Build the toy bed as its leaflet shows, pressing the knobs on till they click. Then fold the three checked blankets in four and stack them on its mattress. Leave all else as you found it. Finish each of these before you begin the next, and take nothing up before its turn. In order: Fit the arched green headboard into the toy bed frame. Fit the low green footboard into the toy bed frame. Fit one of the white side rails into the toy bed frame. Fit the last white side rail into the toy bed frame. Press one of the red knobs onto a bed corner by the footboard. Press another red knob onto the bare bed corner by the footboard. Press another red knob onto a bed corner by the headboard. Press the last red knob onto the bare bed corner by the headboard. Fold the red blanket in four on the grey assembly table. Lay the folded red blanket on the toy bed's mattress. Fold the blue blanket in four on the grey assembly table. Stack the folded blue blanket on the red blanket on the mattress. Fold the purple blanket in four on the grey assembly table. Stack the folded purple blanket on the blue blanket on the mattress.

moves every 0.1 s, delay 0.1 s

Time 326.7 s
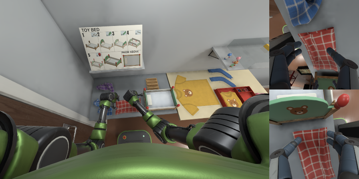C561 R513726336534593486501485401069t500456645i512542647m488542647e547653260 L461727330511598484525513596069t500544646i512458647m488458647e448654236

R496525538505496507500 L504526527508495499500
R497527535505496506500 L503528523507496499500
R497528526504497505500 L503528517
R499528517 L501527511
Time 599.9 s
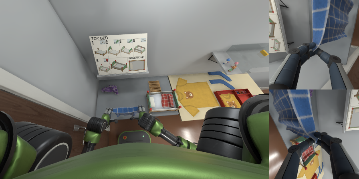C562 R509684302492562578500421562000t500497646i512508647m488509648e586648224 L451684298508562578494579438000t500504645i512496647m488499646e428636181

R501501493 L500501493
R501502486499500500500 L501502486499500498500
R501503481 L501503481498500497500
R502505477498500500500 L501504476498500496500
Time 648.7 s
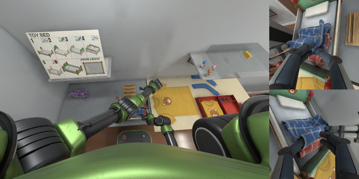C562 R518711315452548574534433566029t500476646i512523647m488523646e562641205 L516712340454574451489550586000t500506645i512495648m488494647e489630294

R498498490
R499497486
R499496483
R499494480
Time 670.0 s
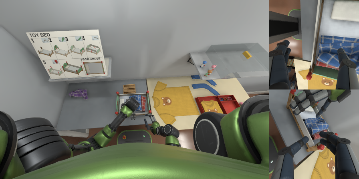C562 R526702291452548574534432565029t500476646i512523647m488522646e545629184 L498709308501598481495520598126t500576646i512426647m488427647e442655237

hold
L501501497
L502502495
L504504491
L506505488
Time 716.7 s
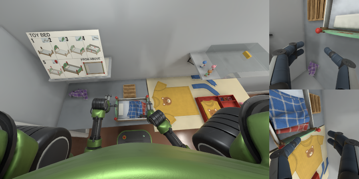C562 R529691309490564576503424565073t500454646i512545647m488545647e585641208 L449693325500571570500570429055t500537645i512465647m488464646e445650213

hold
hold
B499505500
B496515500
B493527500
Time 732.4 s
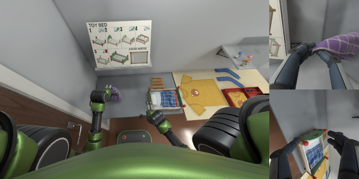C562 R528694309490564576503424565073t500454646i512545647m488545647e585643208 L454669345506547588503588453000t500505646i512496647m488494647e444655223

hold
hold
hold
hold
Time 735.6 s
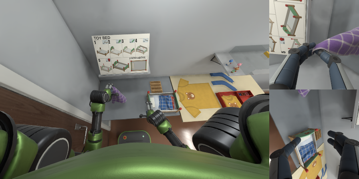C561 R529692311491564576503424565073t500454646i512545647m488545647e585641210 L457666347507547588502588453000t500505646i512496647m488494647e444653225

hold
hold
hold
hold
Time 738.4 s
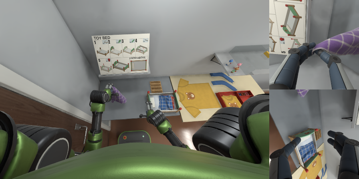C561 R529691311491564576503424565073t500454646i512545647m488545647e585641210 L457666347507547588502588453000t500505646i512496647m488494647e444653225

hold
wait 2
R498503498499499501500t500505500i500495500m500495500 L501499500500499500500
R495507497498499503500 L504498501500497499500
R491512495496498505500i500495500m500495500 L507498502499494498500
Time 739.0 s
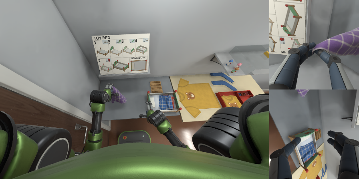C561 R529692311490564576503424565072t500455646i512544647m488544647e585641210 L457666347507547588503588453000t500505646i512496647m488494647e444653225

R488516493494498508500t500501500i500499500m500499500 L510498503499492497500
R485518492493497510500t500505499i500496500m500496500 L512497504498489497500
R483520491492497512500t500503500i500498500m500497500 L514497504498488497500
R482520491492498513500t500506500i500495500m500495500 L516497504498487496500
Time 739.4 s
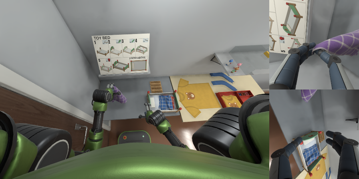C561 R525696309485567572507428569064t500459646i512540647m488540647e583641209 L459666348502548588508588452000t500505646i512496647m488494647e443653228

R481520491492498513500t500500501i500499500m500499500 L516496505499487496500
R482518491493499513500t500499500 L516497505499487495500
R482516492493499514500 L516497505499487496500
R483514493494499514500 L516497505499487495500
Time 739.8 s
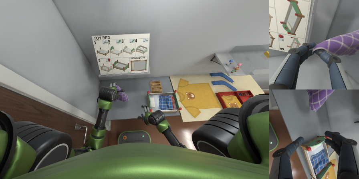C561 R520702306474570566515435574058t500462646i512537647m488537647e580642209 L464665349491549587518586453000t500505646i512496647m488494647e443654233

R483513494494500515500 L516497505499487496500
R483512495495500515500 L516496505499487495500
R484510496495501515500 L516497504499488496500
R485509497495502515500 L516497504499488496500
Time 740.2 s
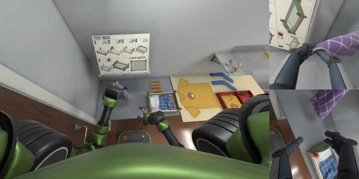C561 R514707304463569562524443578059t500461646i512537647m488537647e577643208 L468664351482551584529585455000t500505646i512496647m488494647e444654239

R486507499496502515500 L516497504499487496500
R487506500496503515500 L516498504499487496500
R488505501497504514500 L517498504499487496500
R489504502497505514500 L516498503499487496500
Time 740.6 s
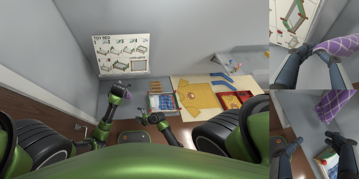C561 R509709304454566560534451580059t500461646i512537647m488537647e574643208 L473663353473553580538583459000t500505646i512496647m488494647e447655245

R490503503498505514500 L516498503500487496500
R491502504498505515500 L516499503500487497500
R492501506499506515500 L516499503500487497500
R494501507499507515500 L516499503500487497500
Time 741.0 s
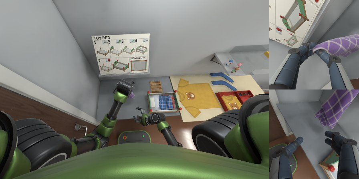C562 R503709304446560560544459580059t500461646i512537647m488537647e570642208 L474662352463555575547581465000t500505646i512496647m488494647e448653248

R495500508499508514500 L516499502500487497500
R497500509499508514500 L516500502500487497500
R499500510499509514500 L516500502500487497500
R501500511500509513500 L516499502500486497500
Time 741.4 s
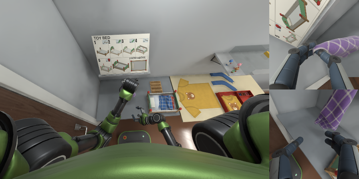C562 R501709307443552563555468577059t500461646i512537647m488537647e567643208 L479662353454556569554579472000t500505646i512496647m488495647e452652254

R503500512500510513500 L516499502500487497500
R504499513501511513500 L516499502500487497500
R506499513501511513500 L516500502500487497500
R508499513501512512500 L516500503500487497500
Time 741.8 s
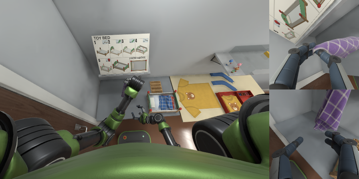C562 R502709311443544569567477571059t500461646i512537647m488537647e564643208 L484662354446557562560578480000t500505646i512496647m488495647e456651259

R510499514501512511500 L516499503500487497500
R511500515501513511500 L516499502500487497500
R513501515501513511500 L515499502501487497500
R515501515501514511500 L515500502501487497500
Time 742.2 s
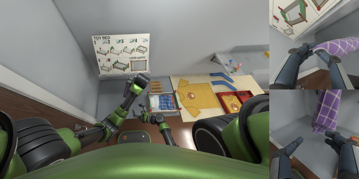C562 R504708315447537576578486561059t500461646i512537647m488537647e561644209 L488662355440559554564576489000t500505646i512496647m488495647e461649264

R517502514501514510500 L515500502501487497500
R517502513501513509500 L514499502501488497500
R515502511501512507500 L512499501501489498500
R513502508500510506500 L509499501501492498500
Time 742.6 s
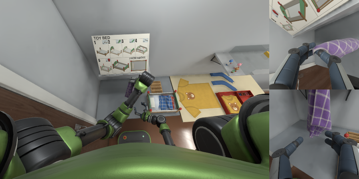C562 R509709320454531584587494549059t500461646i512537647m488537647e558645210 L493662356435561546567574498000t500505646i512496647m488495647e466646268

R510501506500508504500 L507500500501494499500
L504499500501496499500
hold
hold
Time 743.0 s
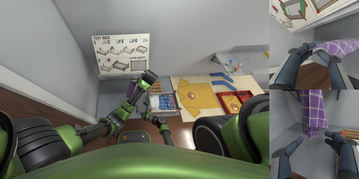C562 R513709323461528587591499541059t500461646i512537647m488537647e557645210 L496662356432561541568573504000t500505646i512496647m488495647e469645271

hold
hold
hold
hold
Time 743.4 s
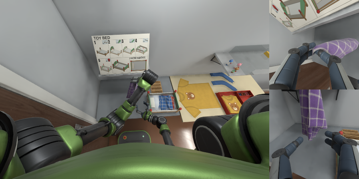C562 R513709323461528588591499541059t500461646i512537647m488537647e557645210 L496662356432561540568573505000t500505646i512496647m488495647e469645271

R499499498 L499499498
hold
hold
hold
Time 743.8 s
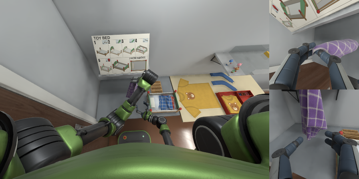C562 R513709323461528588591499541059t500461646i512537647m488537647e557645210 L496662356432561541568573505000t500505646i512496647m488495647e469645271

hold
hold
hold
hold
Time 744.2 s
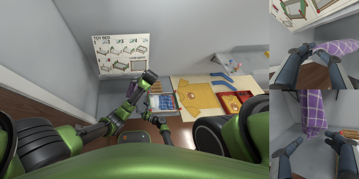C562 R513709323461528588591499541059t500461646i512537647m488537647e557645210 L496662356432561541568573505000t500505646i512496647m488495647e469645271

hold
hold
hold
hold
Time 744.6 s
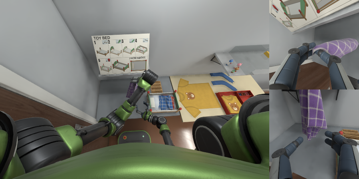C562 R513709323461528588591499541059t500461646i512537647m488537647e557645210 L496662356432561541568573505000t500505646i512496647m488495647e469645271

hold
hold
hold
hold
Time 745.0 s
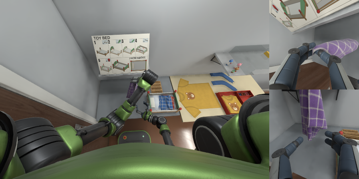C562 R513709323461528588591499541059t500461646i512537647m488537647e557645210 L496662356432561541568573505000t500505646i512496647m488495647e469645271

hold
hold
hold
hold
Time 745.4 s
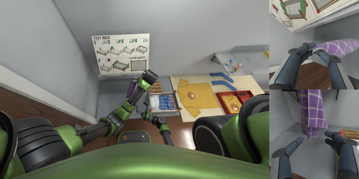C562 R513709323461528588591499541059t500461646i512537647m488537647e557645210 L496662356432561541568573505000t500505646i512496647m488495647e469645271

hold
hold
hold
hold
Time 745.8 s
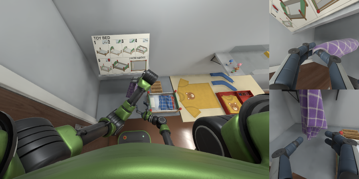C562 R513709323461528588591499541059t500461646i512537647m488537647e557645210 L496662356432561541568573505000t500505646i512496647m488495647e469645271

hold
hold
hold
hold
hold
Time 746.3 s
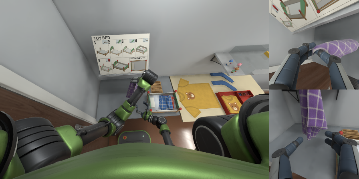C562 R513709323461528588591499541059t500461646i512537647m488537647e557645210 L496662356432561541568573505000t500505646i512496647m488495647e469645271

hold
hold
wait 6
R499499499 L498499498500498500500
R498499500 L498499498500497499500
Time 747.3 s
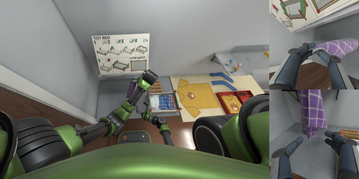C562 R513709323461528588591499541059t500461646i512537647m488537647e557645210 L496662356432561541568573505000t500505646i512496647m488495647e469645271

R497498501 L497499498500494498500
R496498502500501500500 L497499497501492498500
R495498502 L496499497501490497500
R494498503 L496499496502489497500
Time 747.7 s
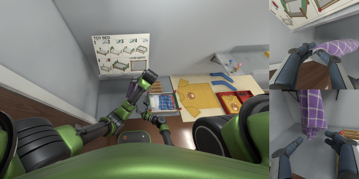C562 R513709323461528588591499540059t500461646i512537647m488537647e558645210 L495662356431562537569572508000t500505646i512496647m488495647e469644272

R494498503500501500500 L495499496502488497500
R494498503500501500500 L495499496502488497500
R494498503 L495499496502487497500
R494498503500501500500 L495499496502487497500
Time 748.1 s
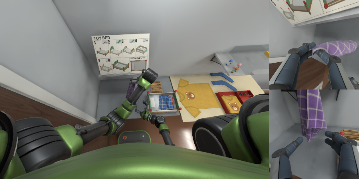C562 R511709325462528588592500539059t500461646i512537647m488537647e560645211 L494662355429563530570570518000t500505646i512496647m488495647e470644272

R494498504 L495499496502487497500
R494498504500501500500 L495499496502488498500
R494498504 L495499496502488498500
R494498503500501500500 L495499496503488498500
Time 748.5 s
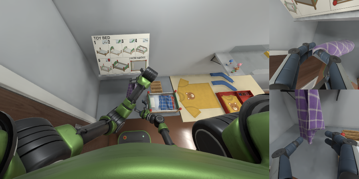C562 R510708326463528589592500538059t500461646i512537647m488537647e562645212 L493662354427565521568567529000t500505646i512496647m488495647e470643274

R494498503 L496499496503487497500
R494498503499501500500 L496499496503487497500
R494498503499501500500 L495499496503487498500
R494498503 L495499496503488498500
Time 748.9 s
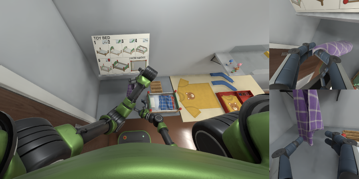C562 R508708327464529589593500538059t500461646i512537647m488537647e563646214 L492662353427566513566564540000t500505646i512496647m488495646e470643275

R494498503500501499500 L495499496503489498500
R495498503 L496499496502490498500
R496498502500501500500 L496499497502492499500
R497498501500501500500 L497499497501494499500m500512494
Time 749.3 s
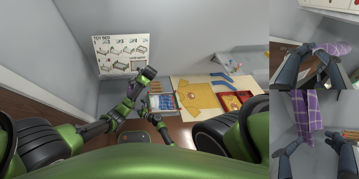C562 R507707328465529589593500537059t500461646i512537647m488537647e565646215 L490662352427568506561562549000t500505646i512496647m488495646e470643275

hold
R498499500
hold
L499500499
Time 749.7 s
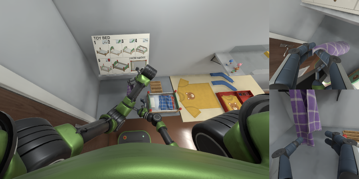C562 R506707329466530589593500536059t500461646i512537647m488537647e565646215 L490662351427568503559561553000t500505646i512496647m488495646e470642276

hold
hold
hold
hold
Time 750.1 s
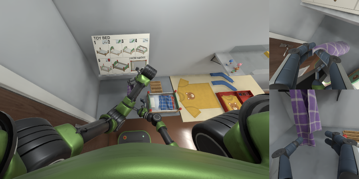C562 R506707329466530589593500536059t500461646i512537647m488537647e565646216 L490662351427568503559561553000t500505646i512496647m488495646e470642276

hold
hold
hold
hold
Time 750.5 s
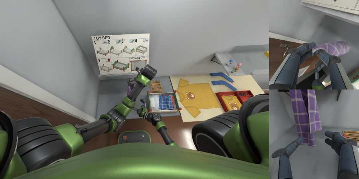C562 R506707329466530589593500536059t500461646i512537647m488537647e565646215 L490662351427568503559561553000t500505646i512496647m488495646e470642276

hold
hold
hold
hold
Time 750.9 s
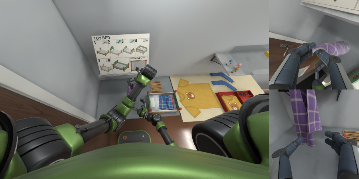C562 R506707329466530589593500536059t500461646i512537647m488537647e565646215 L490662351427568503559561553000t500505646i512496647m488495646e470642276

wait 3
R497500501500501500500
R495501503500502500500
R492502507500503500500
R489504511499504499500
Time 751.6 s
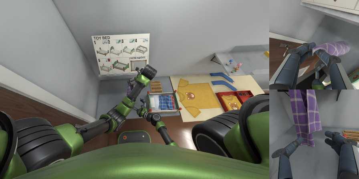C562 R505707330467530590594500535059t500461646i512537647m488537647e566646216 L490662351427568503559561553000t500505646i512496647m488495646e470642276

R487505514499505499500
R486505516499506499500
R488506518499505500500
R492507520
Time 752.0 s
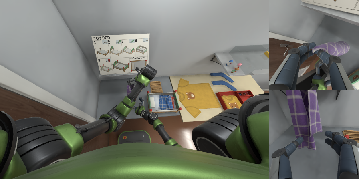C562 R502709334472531591595499530059t500461646i512537647m488537647e567648221 L490662351427568503559561553000t500505646i512496647m488495646e470642276

R497506522
R501506522
R504505520
R506504517
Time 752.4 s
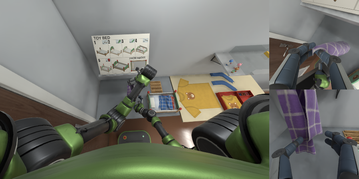C562 R501711341474531591596500528059t500461646i512537647m488537647e564650227 L490662351427568503559561553000t500505646i512496647m488495646e470642276

R506503513
R505502509
hold
hold
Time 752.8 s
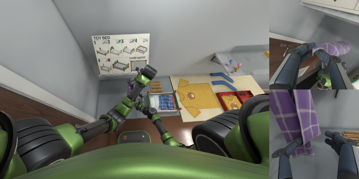C562 R503712345474531591596500528059t500461646i512537647m488537647e561651230 L490662351427568503559561553000t500505646i512496647m488495646e470642276

R500500500
hold
hold
hold
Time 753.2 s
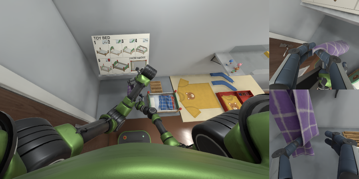C562 R503712346474531591596500528059t500461646i512537647m488537647e561651230 L490662351427568503559561553000t500505646i512496647m488495646e470642276

hold
hold
hold
hold
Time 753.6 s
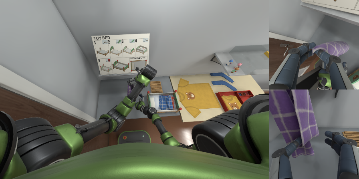C562 R503712346474531591596500528059t500461646i512537647m488537647e561651230 L490662351427568503559561553000t500505646i512496647m488495646e470642276

hold
hold
hold
hold
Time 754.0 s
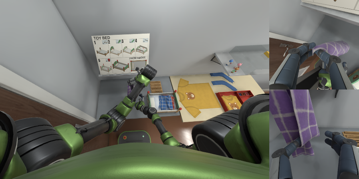C562 R503712346474531591596500528059t500461646i512537647m488537647e561651230 L490662351427568503559561553000t500505646i512496647m488495646e470642276

hold
Rt500503500i500498500m500498500
R498500499t500505500i500495500m500495500
R497500500t500505500
Rt500505500i500495500m500495500
R497500500t500505500i500495500m500495500
R497500500t500505500i500495500m500495500
